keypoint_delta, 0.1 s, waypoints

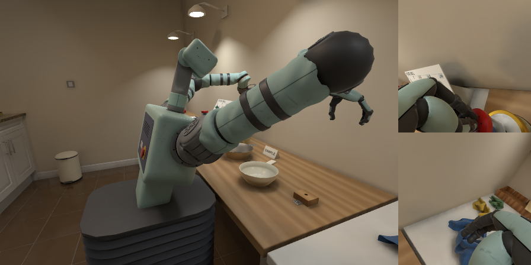R 441 109 553, 26 94 22, 65 0 -76, 60, tips 12 3 104, 18 75 106, 3 75 105. L 296 150 1245, 0 100 0, -24 0 -97, 0, tips 13 -35 104, 18 -43 106, 3 -41 105. Base. Camera 1210, -1 25 97, 100 2 0

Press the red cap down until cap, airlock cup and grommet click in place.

R501500500496501503502501497t500500500i500500500m500500500 L502519504498499495500499504t501489497i499508497m501503499 B500499500
